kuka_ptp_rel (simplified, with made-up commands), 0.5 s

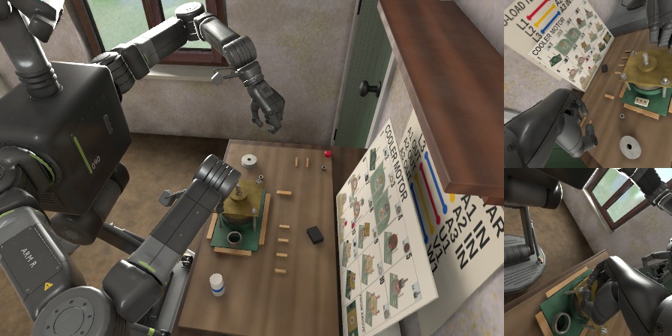R joints 89 39 -85 110 113 -65 -53, 365 -40 117, 10 5 -99, -46 89 0, 3, tips 18 34 106, 18 58 108, 6 45 63, -10 42 56, -22 42 51. L joints 108 64 -99 117 85 -56 22, 455 206 164, 0 0 -100, -82 57 0, 9, tips 17 -30 106, 18 -64 108, 6 -43 74, -10 -40 66, -22 -39 60. Torso joints 290. Base. Camera 546 -530 744, -13 70 -70, 99 15 -3

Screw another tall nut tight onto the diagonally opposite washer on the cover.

R: PTP_REL {A1 -0.98, A2 -0.17, A3 -0.40, A4 -0.18, A5 -0.92, A6 0.60, A7 -0.37}
R: GRIP(0.0)
L: GRIP(9.2)
